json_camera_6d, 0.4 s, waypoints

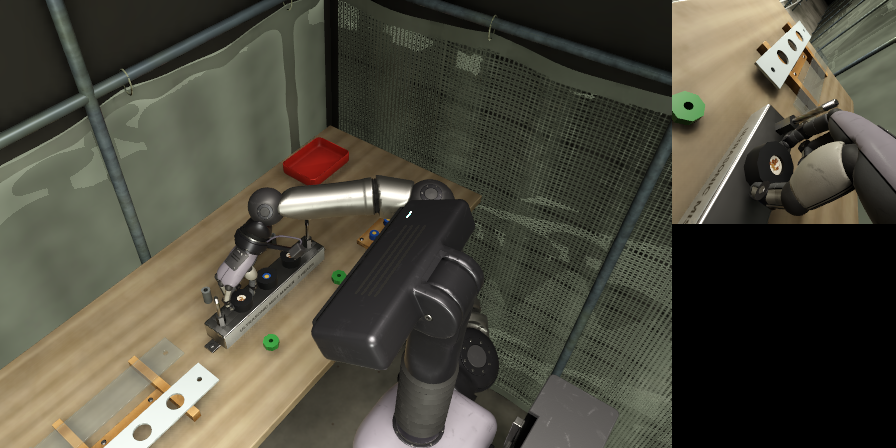R -186 145 1153, 1 69 72, -72 50 -48, 24, tips 14 14 105, 14 63 106, 5 38 53, -8 36 47. Base. Camera 977, -1 -71 -71
{"arm": {"position": [-0.186, 0.145, 1.153], "rotation": [0.689, 0.518, -0.507, -0.724, 0.499, -0.475], "gripper": 0.024, "thumb": [0.014, 0.014, 0.105], "index": [0.014, 0.063, 0.106], "middle": [0.005, 0.038, 0.053], "ring": [-0.008, 0.036, 0.047]}, "base": [0.000, 0.000, 0.000]}

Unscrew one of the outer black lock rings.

{"arm": {"position": [-0.184, 0.145, 1.153], "rotation": [0.986, -0.123, 0.114, 0.167, 0.698, -0.696], "gripper": 0.009, "thumb": [0.017, 0.047, 0.094], "index": [0.018, 0.028, 0.091], "middle": [0.005, 0.038, 0.053], "ring": [-0.008, 0.035, 0.047]}, "base": [0.000, 0.000, 0.000]}
